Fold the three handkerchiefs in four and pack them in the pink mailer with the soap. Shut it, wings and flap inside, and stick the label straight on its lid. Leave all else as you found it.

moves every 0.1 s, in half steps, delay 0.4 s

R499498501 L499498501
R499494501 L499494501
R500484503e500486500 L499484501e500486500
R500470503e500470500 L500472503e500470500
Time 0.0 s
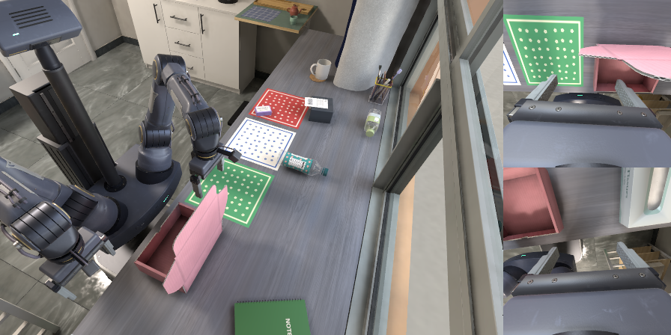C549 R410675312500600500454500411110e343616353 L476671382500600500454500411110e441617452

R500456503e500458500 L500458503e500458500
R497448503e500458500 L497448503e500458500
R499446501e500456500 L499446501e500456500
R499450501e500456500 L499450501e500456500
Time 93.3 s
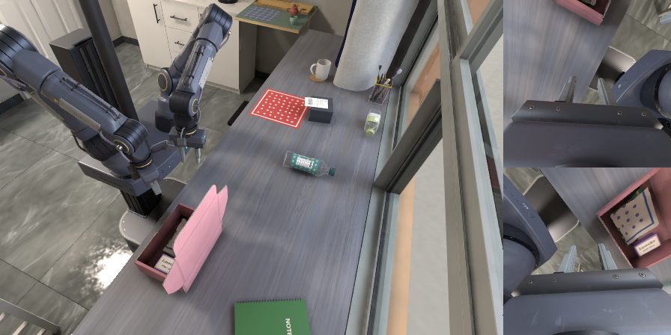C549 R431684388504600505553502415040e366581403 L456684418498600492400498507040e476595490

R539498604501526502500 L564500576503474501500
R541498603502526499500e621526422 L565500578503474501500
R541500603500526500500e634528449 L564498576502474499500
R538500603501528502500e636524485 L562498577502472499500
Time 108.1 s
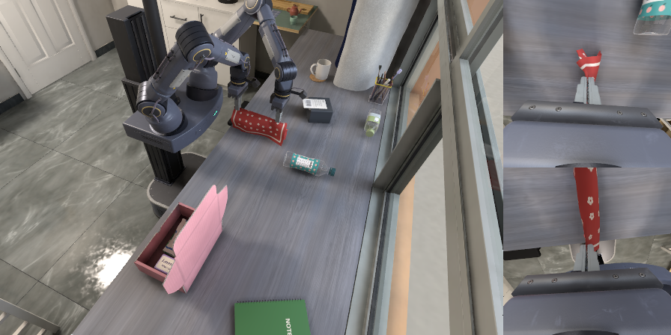C549 R493698512498600495459495409002e463597459 L539698491498600496459495409001e513603559

R518540543495500503500e539544547 L518540543494500501500
R517538541497500502500e532538544 L517538541
R514534536500500500500 L514534536
R512530532503500498500 L512530532502500499500
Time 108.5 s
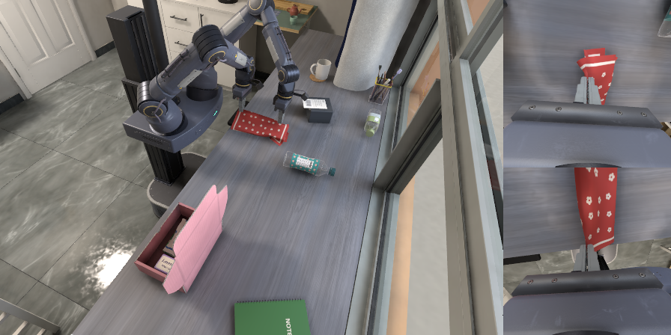C549 R498708522496599490459490409002e473604471 L543708502495599491460490409001e516606565

R513526531505500497500 L513526531503500498500
R511524528 L511524528505500497500
R506516518503500498500 L506516518
hold
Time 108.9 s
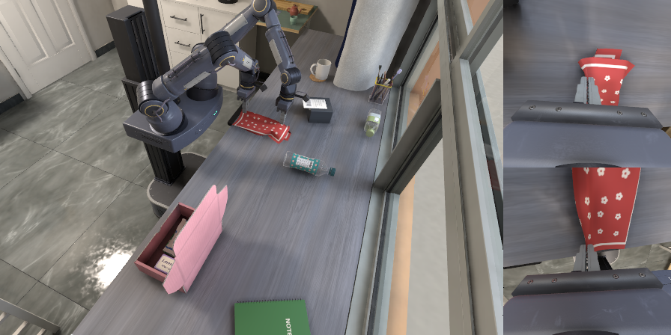C549 R502716530494599487459486410002e480612480 L547716510495599488460487410001e519609570

R497498499
hold
hold
hold
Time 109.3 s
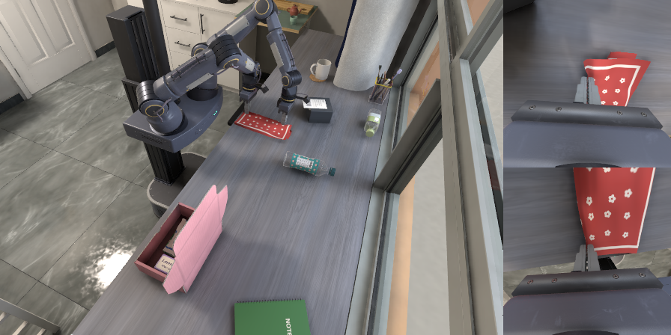C549 R505722537496599490459489409002e483617485 L550722517496599490459489409001e521611571

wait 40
R499498503 L499498503
R506498518 L507498519e504508519
R514500536 L514498536
R517500546 L519500545
R515500542 L517498541
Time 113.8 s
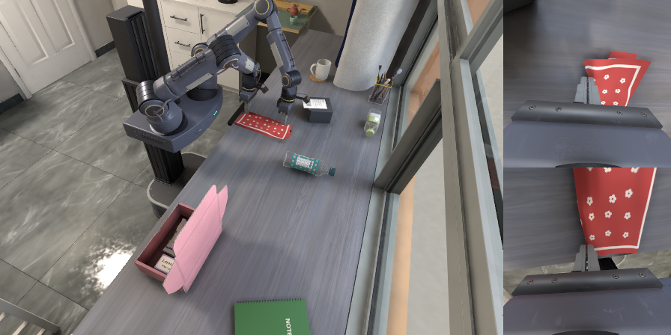C549 R505722537496599491459490409002e482617484 L550722517496599490459490409001e520611571

R509498527500498500500 L510498526
L502498508500500500500
hold
hold
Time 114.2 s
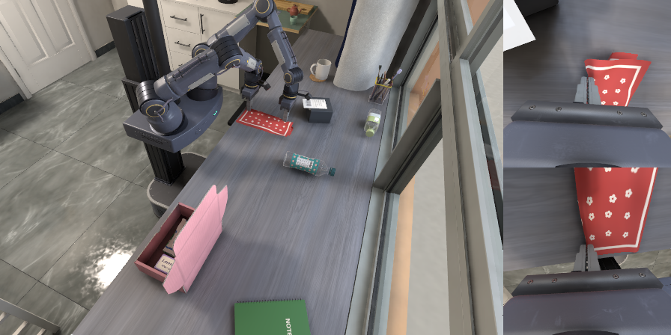C549 R508722544496599490459490409002e483619489 L553722524496599490459489409001e520612576

hold
L498498501
R497500499500500500514 L498498501500500500514
hold
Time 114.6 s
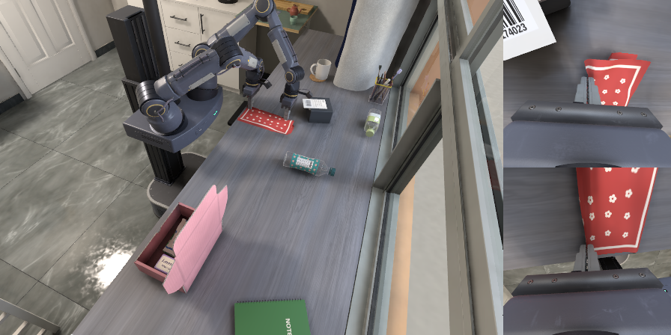C549 R509722547496599490460489409002e484621492 L554722526496599490459489409001e520612578

hold
R499498498
hold
hold
hold
